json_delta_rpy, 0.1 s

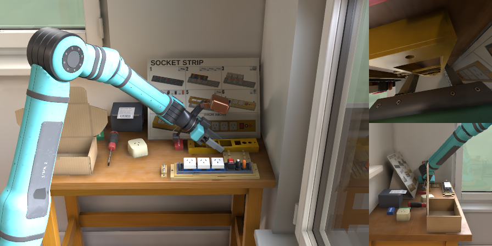R 844 -99 22, 53 -57 -63, 73 68 0, 60. Base. Camera -410 -989 918, 68 57 -47, 64 -77 0

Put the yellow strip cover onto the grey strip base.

{"arm": {"position": {"x": -6.6, "y": -2.3, "z": 13.3}, "grip": 0.45}}
